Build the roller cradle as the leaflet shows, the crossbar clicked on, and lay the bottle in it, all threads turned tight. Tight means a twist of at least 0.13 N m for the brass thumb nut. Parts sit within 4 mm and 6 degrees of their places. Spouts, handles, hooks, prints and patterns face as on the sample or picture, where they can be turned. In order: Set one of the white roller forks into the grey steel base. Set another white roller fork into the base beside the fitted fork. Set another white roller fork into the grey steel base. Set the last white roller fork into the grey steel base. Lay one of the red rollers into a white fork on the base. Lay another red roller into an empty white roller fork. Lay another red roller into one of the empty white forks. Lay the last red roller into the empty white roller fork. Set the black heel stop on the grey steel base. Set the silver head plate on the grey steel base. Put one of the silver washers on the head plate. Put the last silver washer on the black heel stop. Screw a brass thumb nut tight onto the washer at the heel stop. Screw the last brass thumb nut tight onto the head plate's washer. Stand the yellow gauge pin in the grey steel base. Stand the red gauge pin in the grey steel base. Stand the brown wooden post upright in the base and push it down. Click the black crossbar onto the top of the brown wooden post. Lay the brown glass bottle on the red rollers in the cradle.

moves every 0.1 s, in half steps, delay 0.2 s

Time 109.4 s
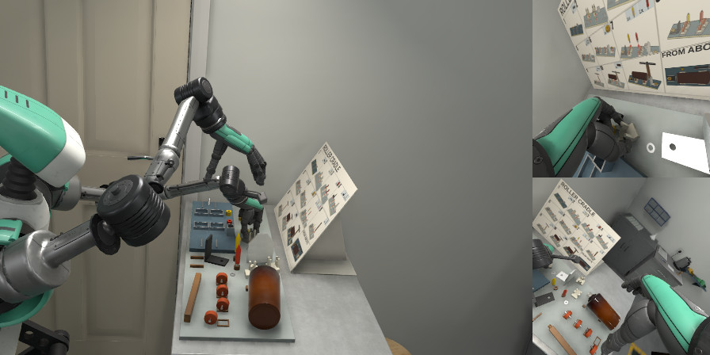C521 R491612541500600500597500526096t515488623i521606624m504606625r487607622l472604602e453599458 L506685619500600500443500418014t515474624i515434625m506456570r490460562l479461555e413665616

L500496500m500500497r500499497l500500498
L500486500
L498470501m500500497r500499498l500499498
L492446508500496500500
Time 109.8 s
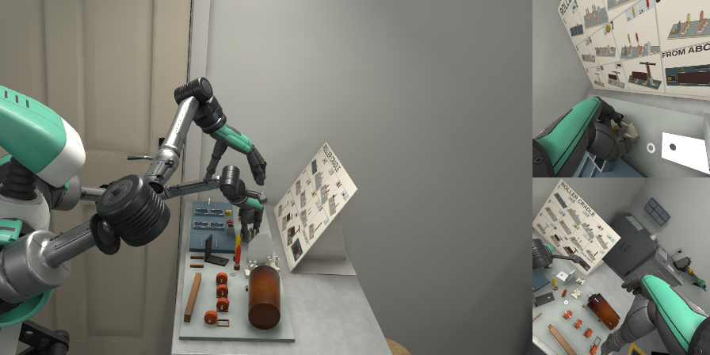C521 R491612541500600500597500526096t515488623i521606624m504606625r487607622l472604602e453599458 L506684620500600500443500418014t515473624i515434625m506456566r490459558l479460553e413664616

L485428519500490500500
L467436539500476500500m500499498r500499499l500499499
L452454555500466500500
L445476566500460500500
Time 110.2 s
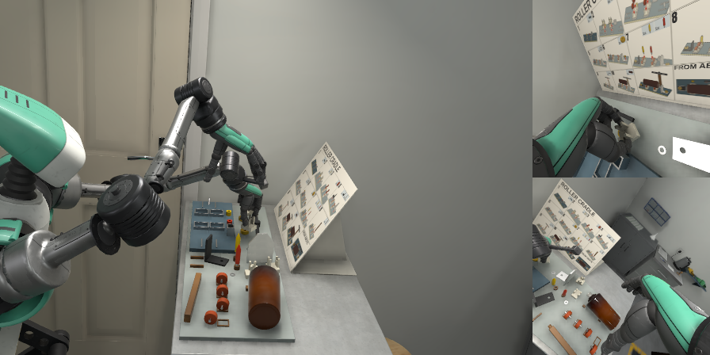C521 R491612541500600500597500526096t515488623i521606624m504606625r487607622l472604602e453599458 L502672624500600500450500413014t515473624i515434625m506456564r490459557l478459551e414659617

L444490570500460500500r499499499
L442500569500460500500
L442500567502460501500e470490525
L443500565501460502500e466470534
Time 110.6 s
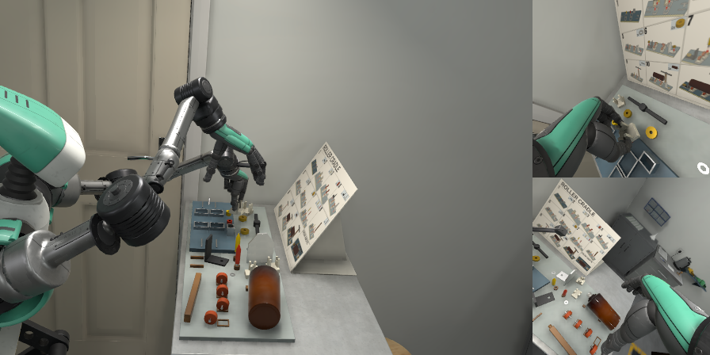C521 R491612541500600500597500526096t515488623i521606624m504606625r487607622l472604602e453599458 L491669638501600499477500403014t515473624i515434625m506455562r490458556l478459551e409659622

L445502566502460501500e461458537
L451518557500466500500e465474528
L463530546500474500500
L479536525500484500500
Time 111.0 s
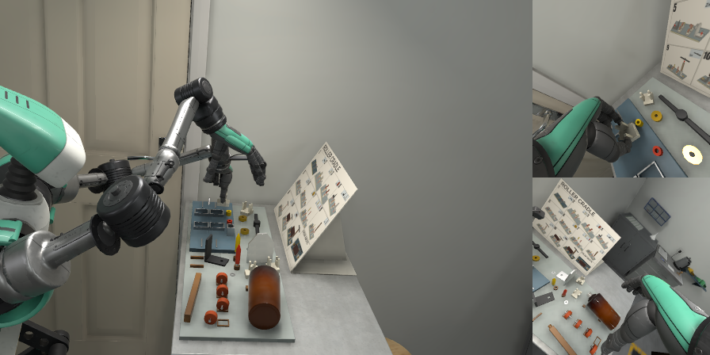C521 R491612541500600500597500526096t515488623i521606624m504606625r487607622l472604602e453599458 L480670652501600500504500400014t515473624i515434625m506455562r490458556l478459551e401653629

L492532508
L498518499
hold
hold
